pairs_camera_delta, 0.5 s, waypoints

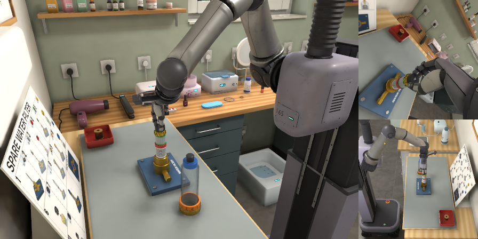R -56 17 738, 0 90 44, -29 -42 86, 21, tips 13 22 104, 20 55 105, 5 56 105, -8 36 47. Base. Camera 533, -1 -89 -45

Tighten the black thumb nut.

position x=+0 y=+0 z=+0 rotation rx=+0.6 ry=+40.4 rz=+19.6 grip=-15 thumb thumb_x=+3 thumb_y=+20 thumb_z=-6 index index_x=-1 index_y=-8 index_z=-2 middle middle_x=+0 middle_y=-9 middle_z=-4 ring ring_x=+0 ring_y=+0 ring_z=+0 | base forward=+0 left=+0 turn_left=+0.0
